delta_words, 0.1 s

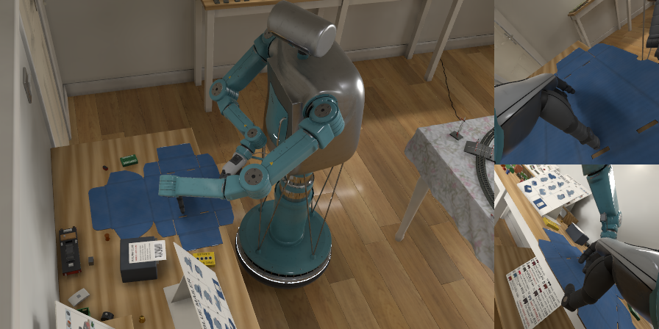R 17 1417 1264, -27 91 -31, -60 -42 -68, 33, tips 16 13 109, 16 80 110, 6 43 74. L -150 1431 1222, 17 98 5, 32 -1 -95, 72, tips 15 12 123, 16 -105 124, 6 -44 74. Base. Camera 1453, 5 71 70, 100 -7 0

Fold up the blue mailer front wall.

R right 0t500500500i500500500m500500500 L down 13 tipaway 0 open 1t500500500i500500500m500500500
